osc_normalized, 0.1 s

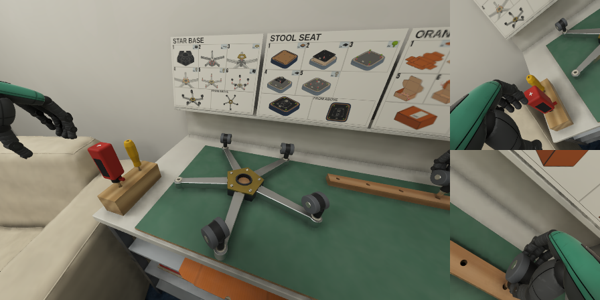R 544 -698 105, -6 4 -100, 95 -31 -7, 42, tips 17 18 124, 20 76 125, 4 74 126, -13 75 121, -28 71 109. L 462 364 283, -1 0 -100, -98 20 1, 62, tips 15 -8 124, 21 -85 126, 4 -85 125, -12 -86 122, -27 -88 109. Base. Head 0 20. Camera 192 0 435, 84 0 -54, 0 -100 0

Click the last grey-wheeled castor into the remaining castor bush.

[0.003, 0.041, 0.027, 0.000, 0.000, 0.000, 0.45, 0.006, 0.036, -0.025, 0.001, -0.025, -0.006, 0.002, -0.012, 0.000, 0.000, 0.000, 0.000, 0.000, 0.000, 0.000, 0.000, 0.000, 0.000, 0.000, 0.000, 0.000, -0.28, 0.000, 0.000, 0.000, 0.000, 0.000, 0.000, 0.000, 0.000, 0.000, 0.000, 0.000, 0.000, 0.000, 0.000, 0.000, 0.000, 0.000, 0.000, 0.000, 0.000]
